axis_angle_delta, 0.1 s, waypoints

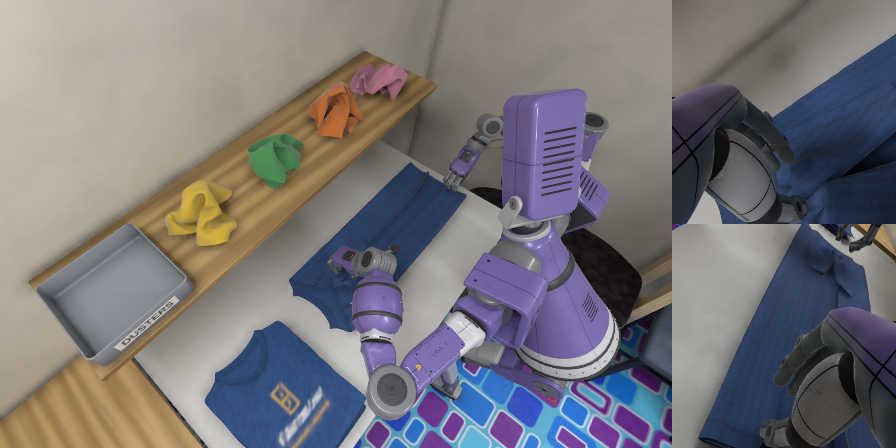R 359 -250 853, 0 0 -100, 10 99 0, 31, tips 15 24 124, 21 70 125, 4 70 125, -13 70 122. L 447 263 852, 0 0 -100, -100 3 0, 31, tips 15 -24 125, 21 -70 126, 4 -70 125, -12 -70 122. Base. Camera 163 658 1826, 36 -43 -83, -77 -64 0

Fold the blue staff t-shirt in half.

right position: 0.0 0.0 -0.2; rotation: -0.08 0.10 -0.99 0.3; gripper: 3.6; thumb: 0.0 -0.3 0.0; index: 0.0 0.2 0.0; middle: 0.0 0.2 0.0; ring: 0.0 0.2 0.0
left position: 0.6 -3.3 0.4; rotation: 0.00 0.00 -1.00 5.5; gripper: 3.6; thumb: 0.0 0.3 0.0; index: 0.0 -0.3 0.0; middle: 0.0 -0.3 0.0; ring: 0.0 -0.2 0.0
base: -0.1 0.0 0.0
